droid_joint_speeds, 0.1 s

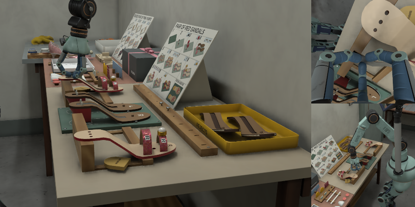R joints -34 31 115 3 36 31, 307 255 84, -18 1 -98, 98 1 -18, 11, tips 0 -12 131, 13 6 132, -13 6 132. Torso joints 280. Base. Camera 192 -1171 377, 28 92 -27, 96 -28 1

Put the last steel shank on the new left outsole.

[0.39, -0.19, 0.27, -0.01, 0.00, -0.38, 1.00, 0.000, 0.000, 0.000, 0.000, 0.000, 0.000, 0.000, 0.000, -0.010, 0.000, 0.000, 0.000, 0.00]
